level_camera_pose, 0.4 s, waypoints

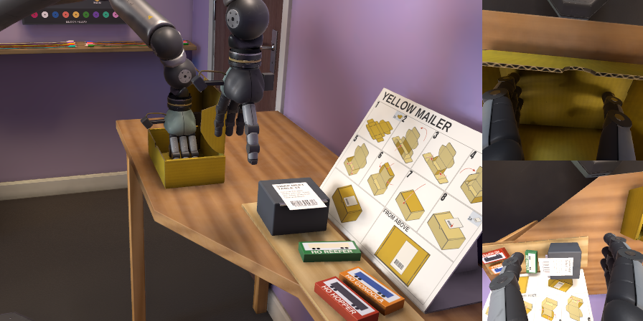R 16 370 995, -1 100 1, -31 -1 95, 126, tips 0 -74 145, 23 72 147, 0 72 147, -23 72 147. L -132 549 1297, 0 100 0, -33 0 94, 126, tips 0 75 145, 23 -74 146, 0 -74 147, -23 -74 147. Base. Camera 1386, 2 38 92, 100 -5 0
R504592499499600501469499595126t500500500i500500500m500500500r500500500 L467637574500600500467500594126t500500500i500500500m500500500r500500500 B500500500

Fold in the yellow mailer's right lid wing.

R505593499499600501468499595126t500500501m500499500 L467634574499600500467500594126t500510494i500486491m500489493r500486491
